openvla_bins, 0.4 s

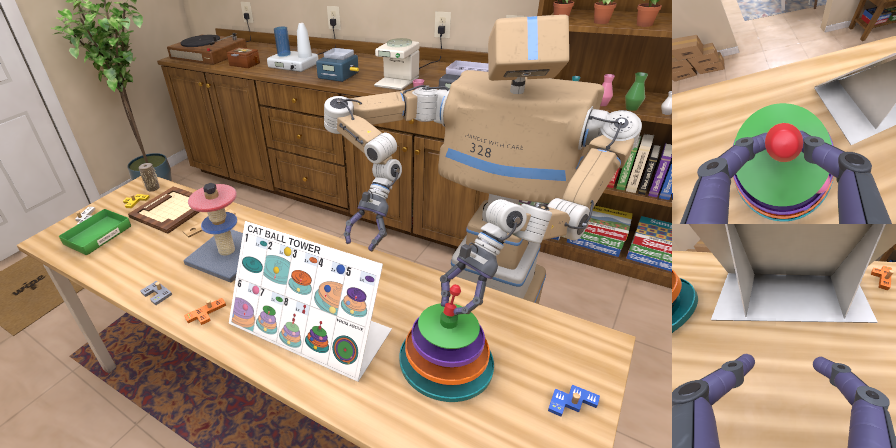R 72 56 1406, -35 93 -10, -84 -26 48, 60, tips 0 -38 145, 0 38 146. L 265 186 1090, -49 87 10, -62 -43 65, 18, tips 0 16 146, 0 -18 145. Base. Camera 1754, -8 -81 -58

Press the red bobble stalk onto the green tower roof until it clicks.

128 128 128 128 128 128 122 128 128 128 128 128 128 127 125 124 138 134 118 6 128 128 128 128 128 128 128 128 128
